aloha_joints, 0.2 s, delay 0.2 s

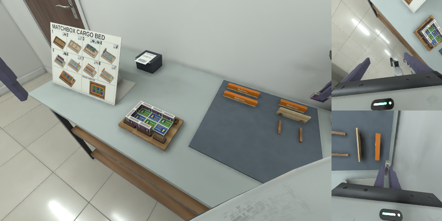R joints 77 85 -85 43 -88 70 -76, 338 -817 96, 14 -20 -97, 55 -80 24, 14. L joints 123 40 -107 85 -66 98 -137, 492 239 307, 0 0 -100, 0 -100 0, 128. Torso joints 382. Base. Head -22 48. Camera 143 -30 529, 62 -25 -74, -37 -93 0
[2.147, 0.702, -1.862, 1.484, -1.147, 1.703, -2.394, 1.00, 1.351, 1.483, -1.492, 0.742, -1.536, 1.224, -1.334, 0.11, 0.382, 0.000, 0.000, 0.000, -0.384, 0.839]

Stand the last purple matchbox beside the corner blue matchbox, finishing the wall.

[2.147, 0.702, -1.862, 1.484, -1.147, 1.703, -2.394, 1.00, 1.348, 1.637, -1.454, 1.257, -1.640, 1.297, -0.965, 0.10, 0.382, 0.000, 0.000, 0.000, -0.386, 0.840]
